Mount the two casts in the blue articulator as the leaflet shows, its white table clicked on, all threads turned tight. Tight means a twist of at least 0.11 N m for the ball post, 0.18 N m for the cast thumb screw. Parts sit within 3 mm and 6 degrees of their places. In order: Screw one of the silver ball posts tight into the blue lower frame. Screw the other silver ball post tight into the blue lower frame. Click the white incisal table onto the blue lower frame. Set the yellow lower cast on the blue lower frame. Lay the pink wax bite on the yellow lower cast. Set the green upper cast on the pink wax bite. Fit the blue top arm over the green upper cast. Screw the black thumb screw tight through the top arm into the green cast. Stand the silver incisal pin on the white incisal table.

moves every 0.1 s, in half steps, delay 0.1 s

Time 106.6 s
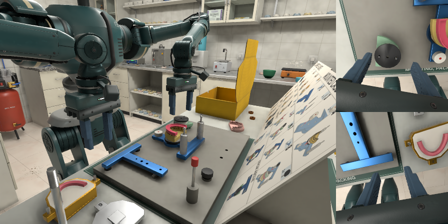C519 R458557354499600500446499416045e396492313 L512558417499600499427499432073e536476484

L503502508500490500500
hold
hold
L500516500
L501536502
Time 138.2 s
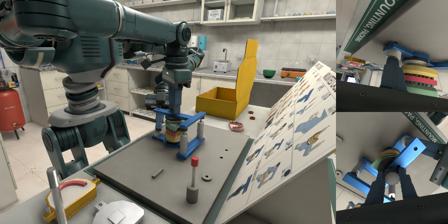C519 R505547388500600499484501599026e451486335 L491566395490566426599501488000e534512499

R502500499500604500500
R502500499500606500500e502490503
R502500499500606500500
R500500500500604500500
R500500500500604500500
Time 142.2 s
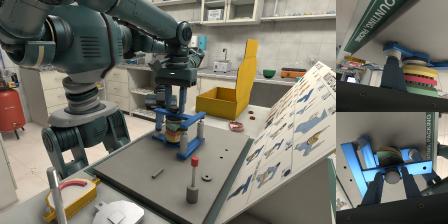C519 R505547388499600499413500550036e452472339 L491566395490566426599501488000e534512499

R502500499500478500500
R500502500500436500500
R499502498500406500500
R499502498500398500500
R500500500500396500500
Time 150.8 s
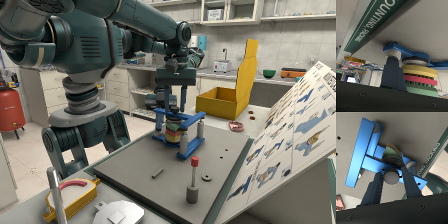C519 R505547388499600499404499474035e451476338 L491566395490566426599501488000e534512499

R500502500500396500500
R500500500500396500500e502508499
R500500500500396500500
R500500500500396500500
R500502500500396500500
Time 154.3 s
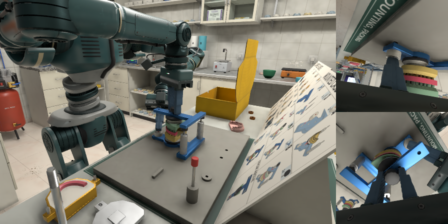C519 R505547388500600499458501591026e451487335 L491566395490566426599501488000e534512499

R500500500500604500500
R502500499500604500500e502490503
R502500499500604500500
R502500499500604500500
R502500499500604500500
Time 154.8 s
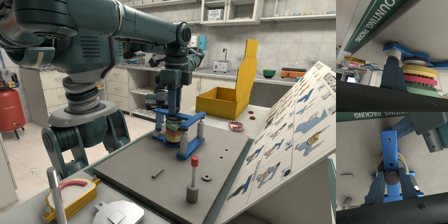C519 R505547388500600499557501582026e451486335 L491566395490566426599501488000e534512499

R502500499500606500500
R499500498500606500500
R499500498500604500500
R500500500500604500500e498484501
R500500500500604500500
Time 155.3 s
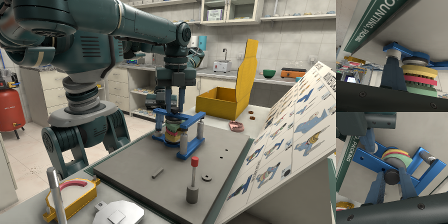C519 R505548388500600499600500499026e451484335 L491566395490566426599501488000e534512499

R500500500500604500500
R500500500500606500500
R500500500500606500500
R500500500500604500500
R500500500500604500500
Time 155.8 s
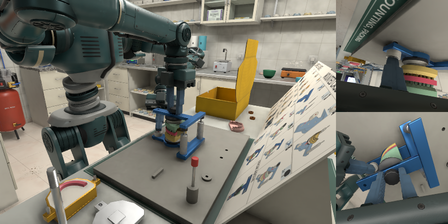C519 R505548388500600499556499417026e451482336 L491566395490566426599501488000e534512499

R500500500500604500500
R500500500500606500500
R500500500500606500500e501486504
R500500500500604500500
R499500503500604500500
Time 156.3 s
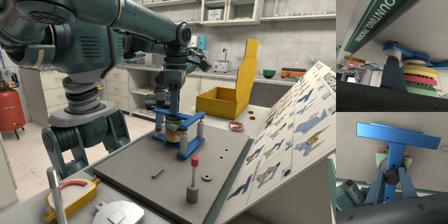C519 R505548387500600499473499404026e451480336 L491566395490566426599501488000e534512499

R501500502500604500500
R500500500500604500500
R500500500502606499500
R501500502500606500500
R501498502500604500500e502484506
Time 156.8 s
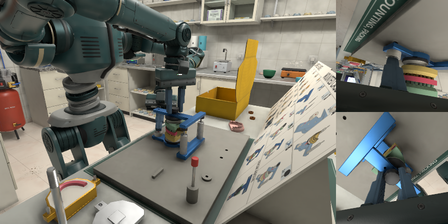C519 R505548388499600499403499477026e452476338 L491566395490566426599501488000e534512499

R501498502502604499500
R501498502502604499500
R501498502500582500500
R503498501500540500500
hold
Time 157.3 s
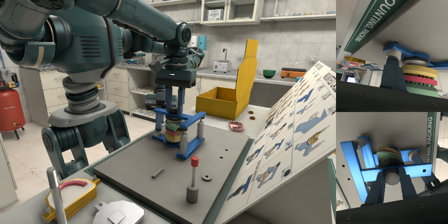C519 R505548388499600499413500549026e452473339 L491566395490566426599501488000e534512499

hold
R503498501499500498510
R503498501499500498509
R500500500500500500500
R499502498
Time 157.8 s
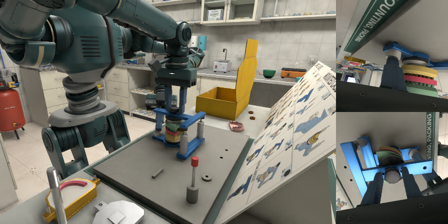C519 R505547388500600498413500550035e452473339 L491566395490566426599501488000e534512499

R499502498500492500500
R500502500500456500500
R500500500500416500500
R499500498500396500500
R499500498500392500500e501510497
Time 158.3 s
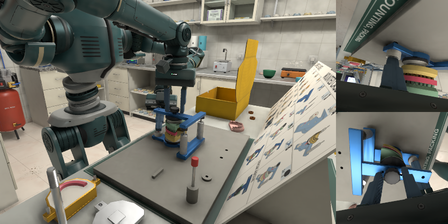C519 R505548388500600499400500501035e451476338 L491566395490566426599501488000e534512499

R500502500500392500500
R501500502500392500500
R500500500500394500500
R502500499500392500500
R500500500500394500500
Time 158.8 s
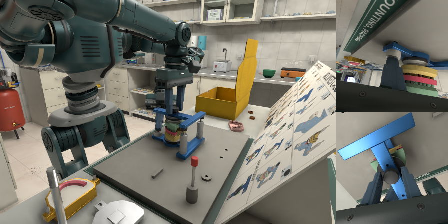C519 R505548388500600499437499423035e451478337 L491566395490566426599501488000e534512499

R499500498500394500500
R500500500500392500500e499504498
R500502500500392500500
R502500499500392500500
R500500500500392500500
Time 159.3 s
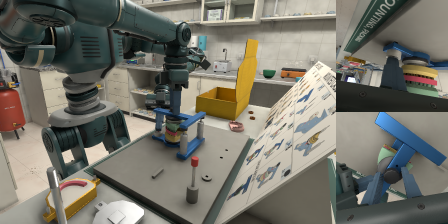C519 R505548388500600499539499408035e451481336 L491566395490566426599501488000e534512499

R500500500500394500500
R500502500500394500500
R502502499500394500500
R500500500500392500500e499502498
R500500500500392500500
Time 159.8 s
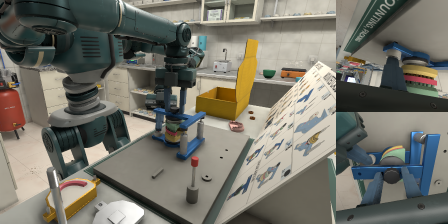C519 R505548388500600499596500472035e451484336 L491566395490566426599501488000e534512499

R500500500500392500500
R500500500500392500500
R502500499500394500500
R500500500500394500500
R500500500500392500500
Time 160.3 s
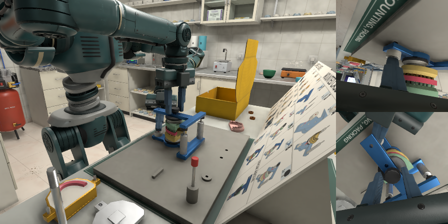C519 R505548388500600499569501572035e451486335 L491566395490566426599501488000e534512499

R500500500500392500500e500500500
R500502500500394500500
R500502500500394500500
R500500500500398500500
R502500499500436500500
